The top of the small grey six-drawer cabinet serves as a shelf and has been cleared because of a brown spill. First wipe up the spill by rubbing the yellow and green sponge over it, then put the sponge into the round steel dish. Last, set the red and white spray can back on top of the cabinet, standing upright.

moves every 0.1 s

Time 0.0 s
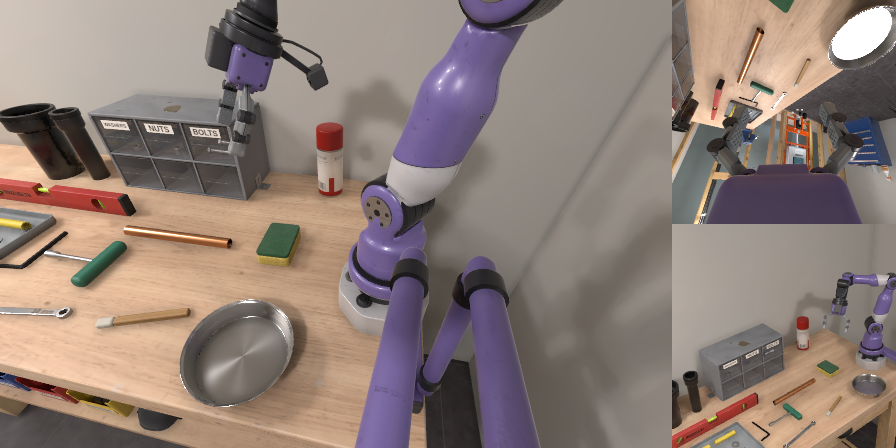C539 R461539346459591492541511410082

hold
R498508500500498499500
R494519500499494498500
R492532501501489496500
R493544501505486494500
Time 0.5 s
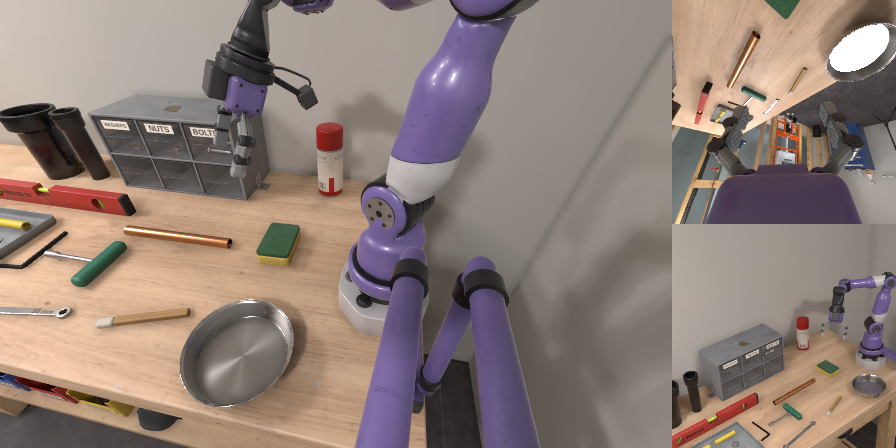C539 R458550346465593488552509415082

R497549502509484491500
R502548504513483488500
R507543505516483487500
R509536506518483487500
R510530508518483487500
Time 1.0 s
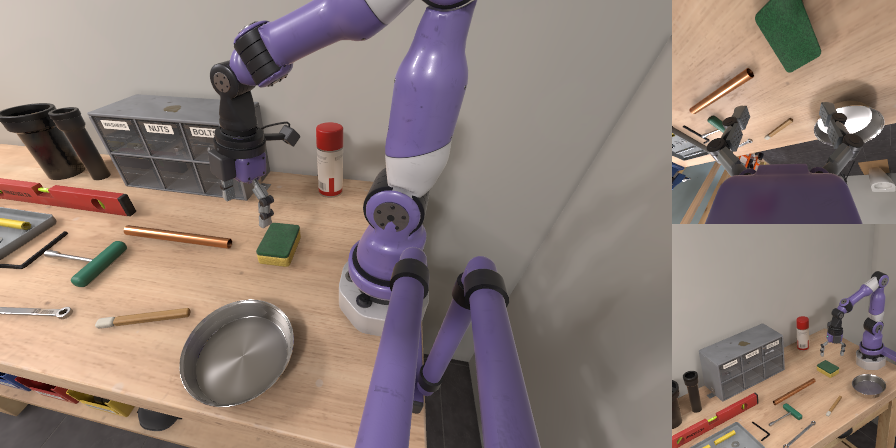C539 R460574348489599507579513440082

R511526509518483488500
R511522509517483488500
R511518510517483487500
R510514510517484487500
R508511509515485489500
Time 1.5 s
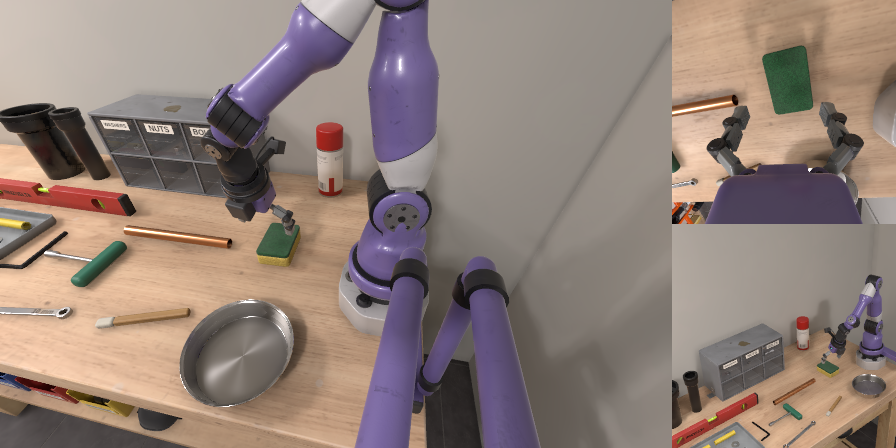C539 R466585354505593537596506472082

R506508507512488491500
R504505506509492493500
R502503503505495496500
R501501501502498499500
hold
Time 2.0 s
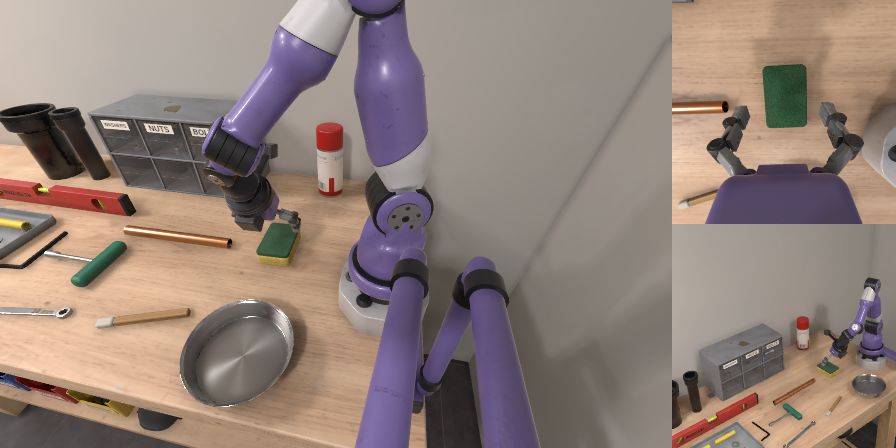C539 R468587356508587549599500483082

hold
R501509501
R502519503
R502522504
R501521504
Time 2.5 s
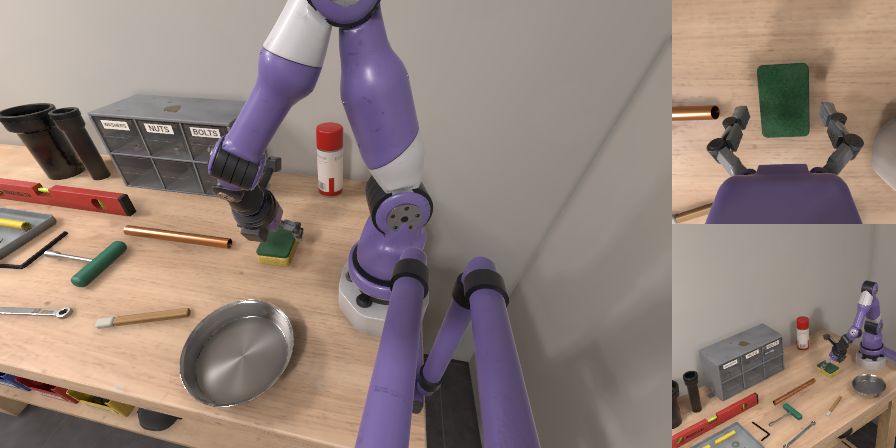C539 R468595357508587549599500483082

R501518504
R501514503
R501508502
hold
hold
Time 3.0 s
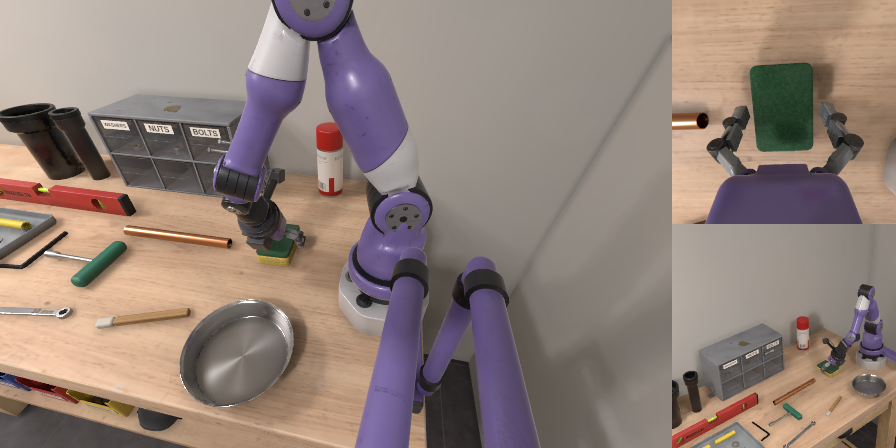C539 R469600359508587548599500483082

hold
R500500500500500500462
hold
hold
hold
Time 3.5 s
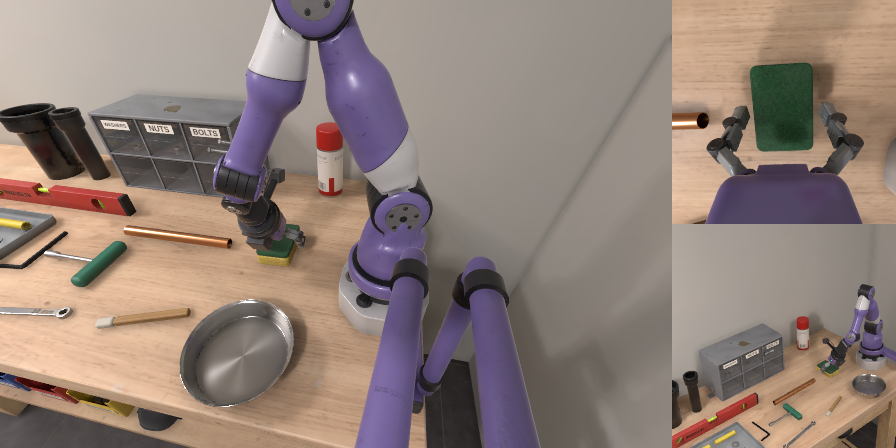C539 R469600358508587548599500483082

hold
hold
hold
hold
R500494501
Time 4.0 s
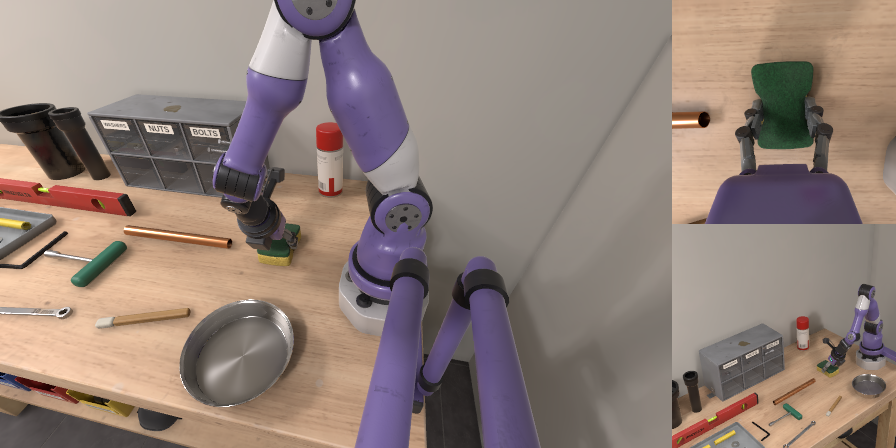C539 R469599358508587548599500483047

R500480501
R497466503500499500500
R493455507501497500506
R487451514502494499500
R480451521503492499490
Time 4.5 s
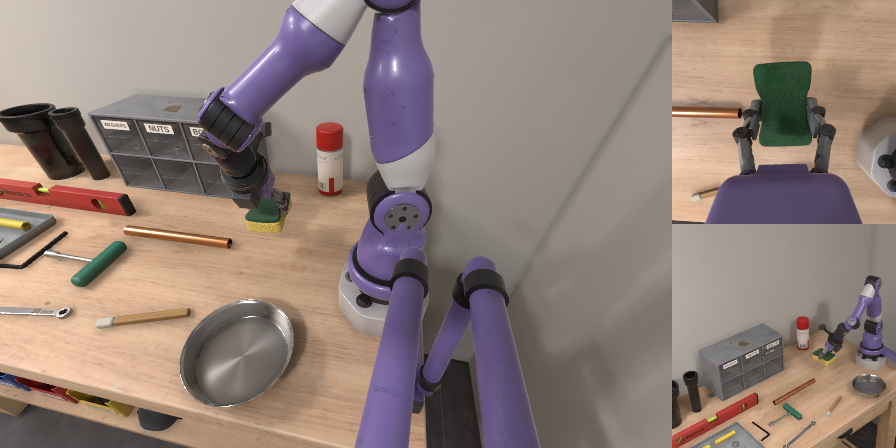C539 R464577363505587550600500490051

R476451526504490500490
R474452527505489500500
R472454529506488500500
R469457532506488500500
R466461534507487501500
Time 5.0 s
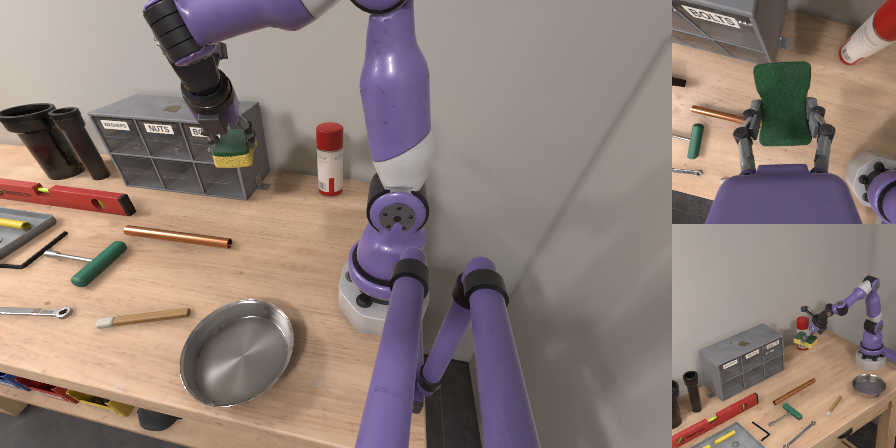C539 R449552379494582556599500512049

R463466536507486502500
R461471538508485502500
R459475540509484503500
R457481541509484504500
R455486542509484504500
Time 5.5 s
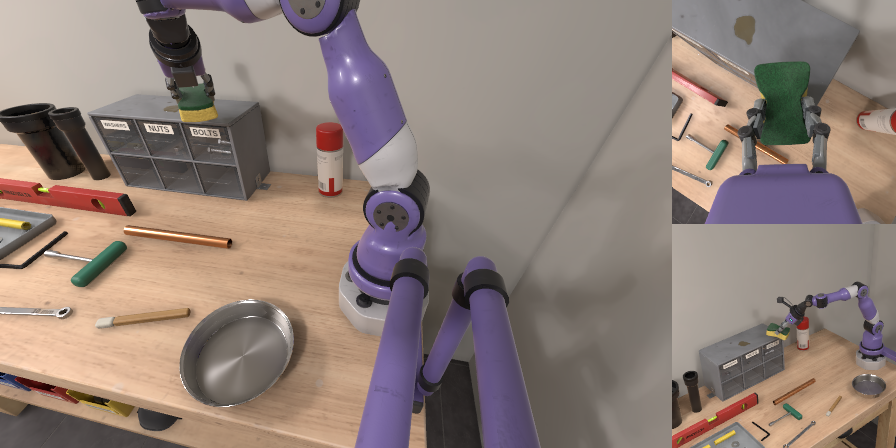C539 R427539400474574562592500539043

R455492541510484504500
R458499539509485505500
R464507533507488505500
R473515525505492504500
R482519516
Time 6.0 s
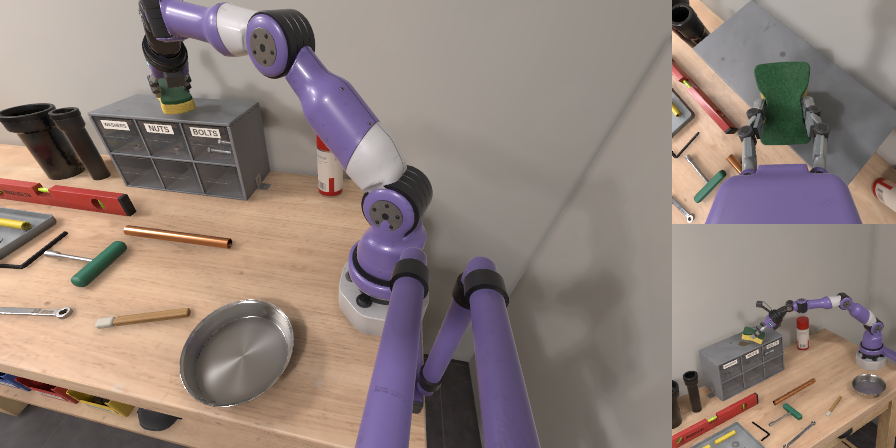C539 R408542418456564563582500557043

R489520510502498501500
R492519508501499501500
R494518506
R496514504
hold
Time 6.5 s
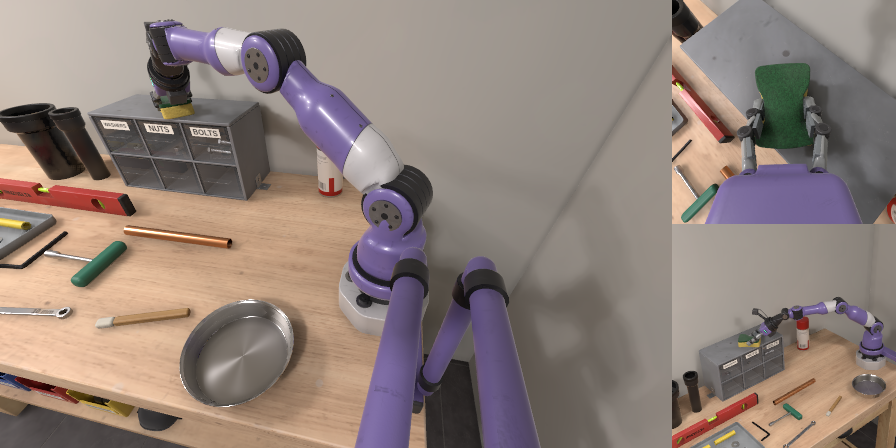C539 R405550421455563564582500558044

R499506500500500499510
hold
hold
R499505500499500500500
R499505500499500500495
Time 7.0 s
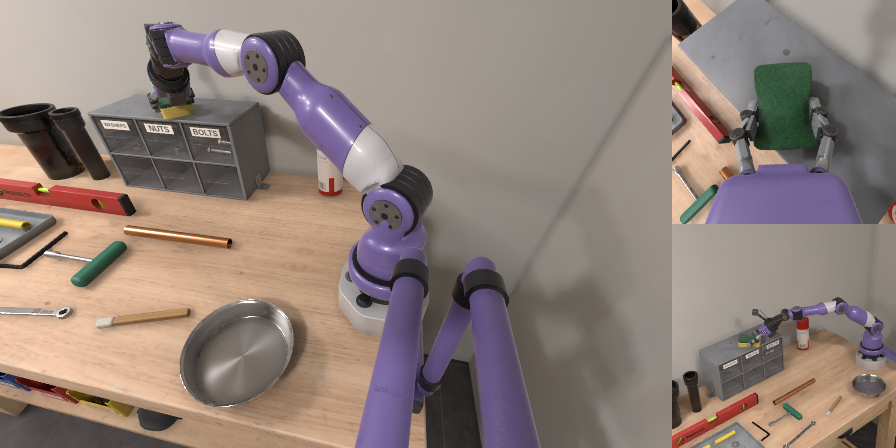C539 R405550421455563564582500558055

R500503500
hold
hold
R504503505500503500500
R508503510500506500500
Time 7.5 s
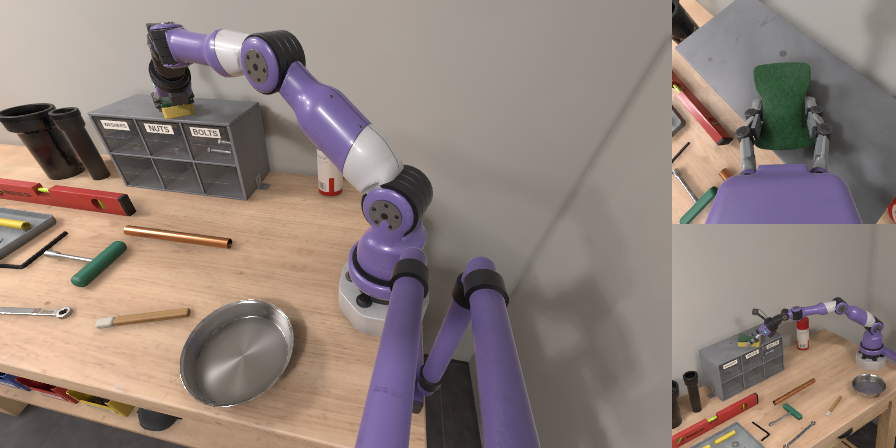C539 R405550422456562565583500556046

R506504515501507500500
R501504518502506501500
R492504515503501502500
R484503509503496502500
R479503499502491501500
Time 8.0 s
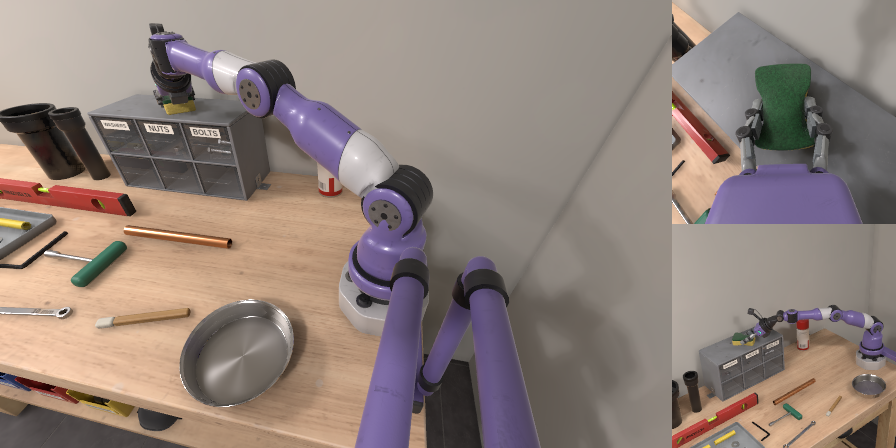C539 R403550429457558569585501553046

R480504489501488500500
R486503482499489499500
R495503480497492498500
R507504484496498497500
R516504491496504497500
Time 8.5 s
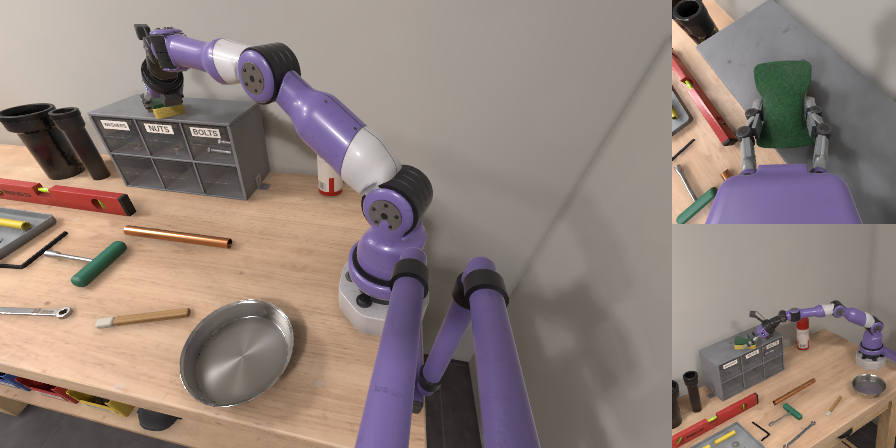C539 R400550421449560562577500564045

R520503501497509498500
R521503510498512499500
R514504517500511500500
R505504520502508501500
R494504516503502501500
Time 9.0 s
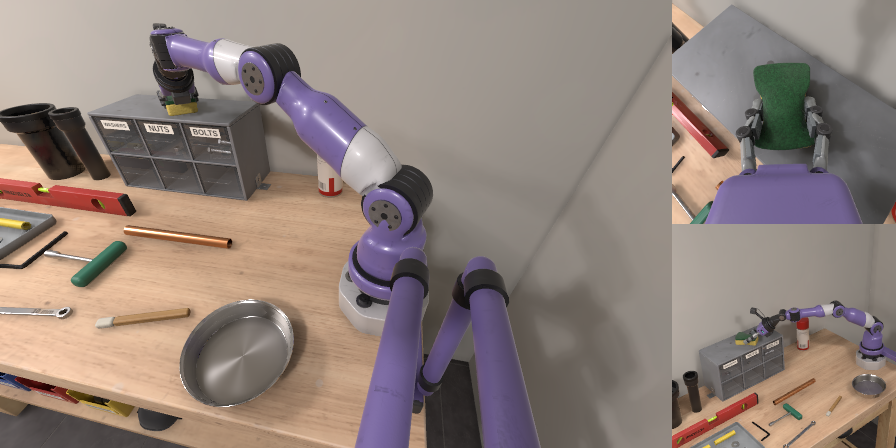C539 R406550428459560569586501550046

R484503509503496501500
R479503499502491501500
R480503489501488500500
R486503482499489499500
R494502479497491498500
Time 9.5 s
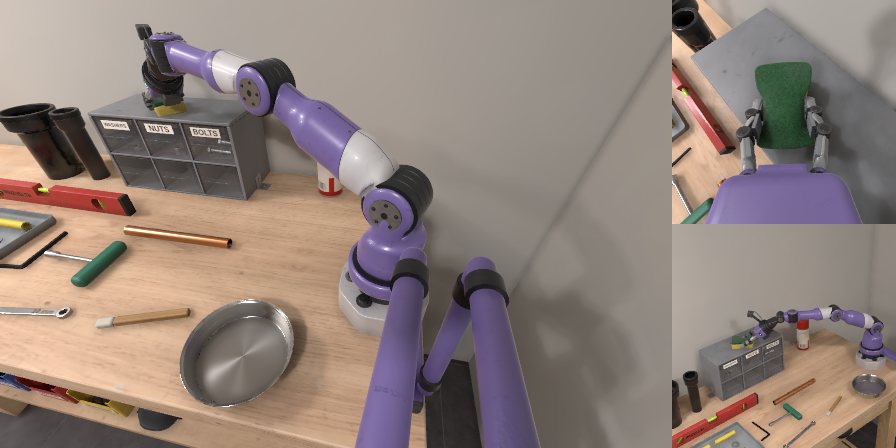C539 R398550425449558564578499563046

R503495479
R510487479498498499500
R516482474497498498496
R520480468496497497508
R523482465495497496500
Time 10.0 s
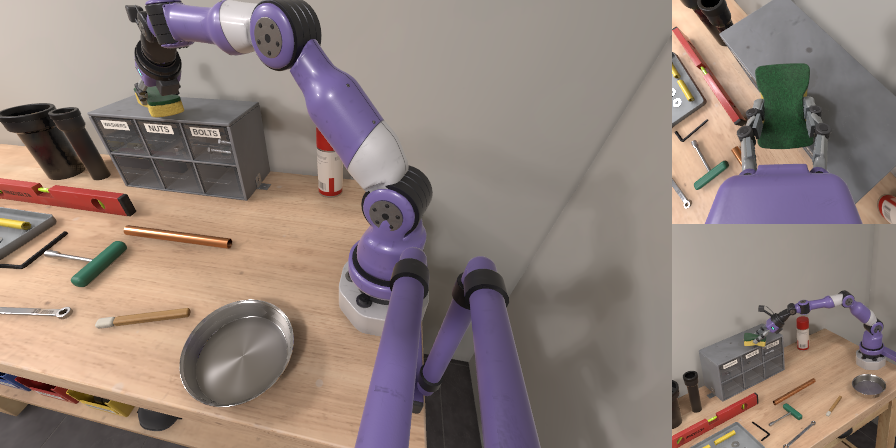C539 R405542409447563557573500568044

R523485466495496495490
R518489472495497495510
R513493480496498497497
R507496489498499498500
hold
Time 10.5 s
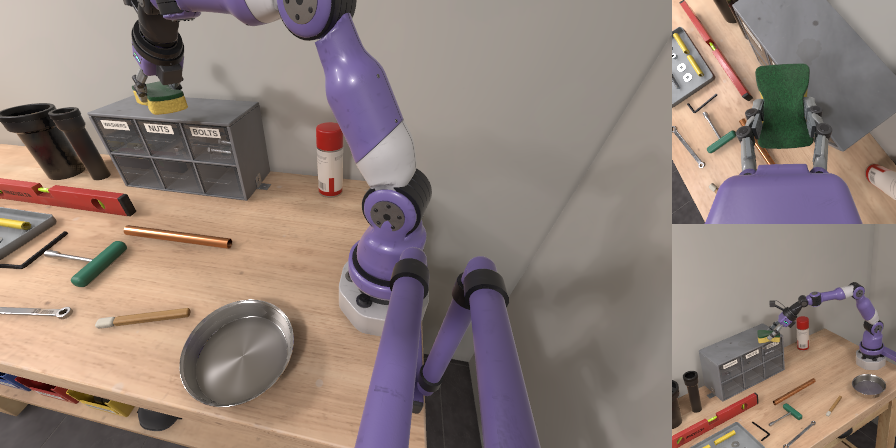C539 R413538398449569551570500571045

R500500500500500500508
hold
R500500500500500500490
hold
hold
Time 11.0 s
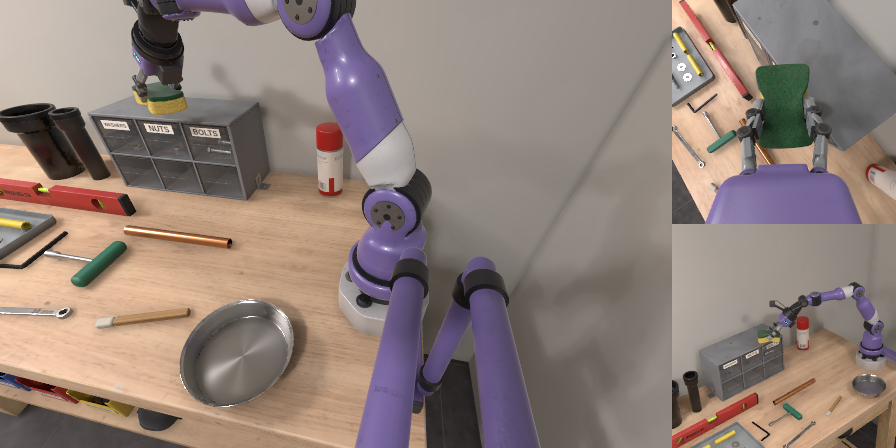C539 R413538398449569550570500571044

hold
hold
R500500500500500500506
hold
hold
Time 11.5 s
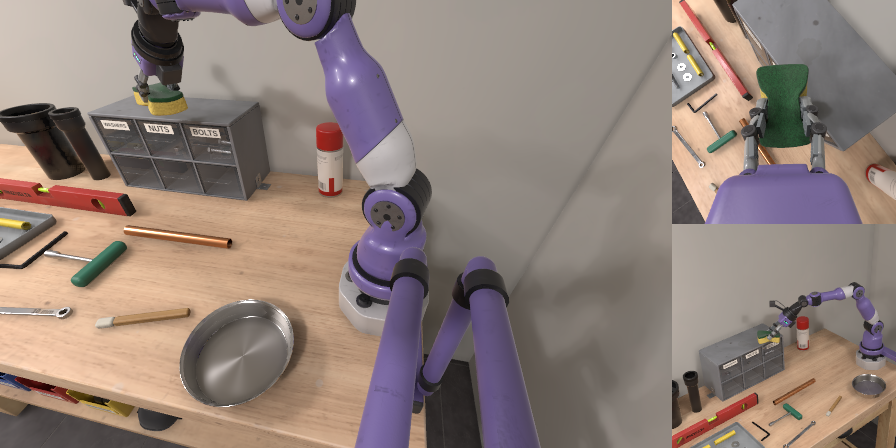C539 R413538398449569550570500571037

R506504490499503499500
R512510478497507497500
R517514467495511496500
R522517459494514495500
R524519454494515495497
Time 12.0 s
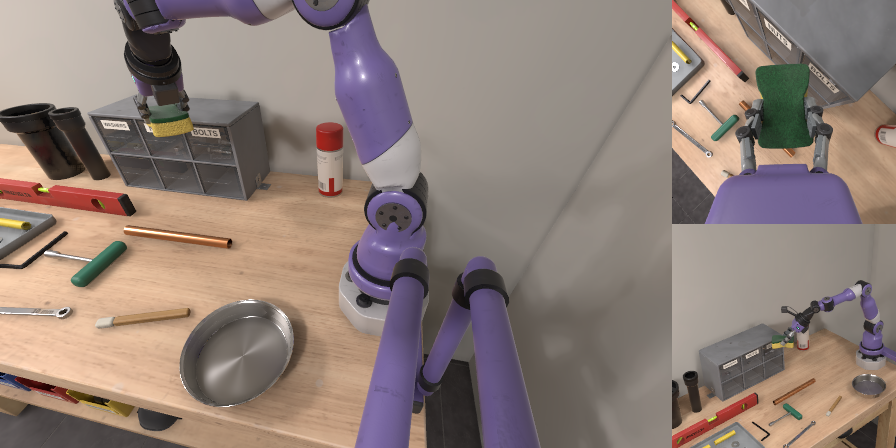C539 R421544382462576553582500557046

R525520453494515495500
R525521453493515496500
R525521453493514497500
R525520452494513497500
R525519452495513497500
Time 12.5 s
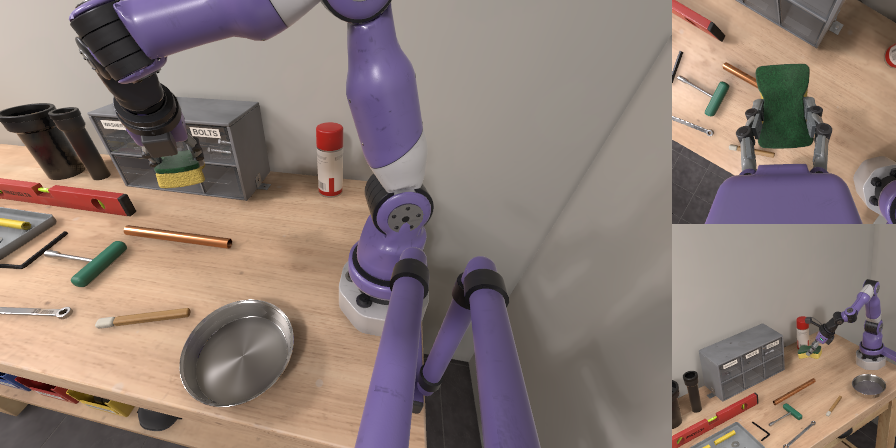C539 R435555356481583552594501534045

R525519453495513498500
R525519453496512498500
R525519453497511499500
R525519452497510499500
R525519453497510499500
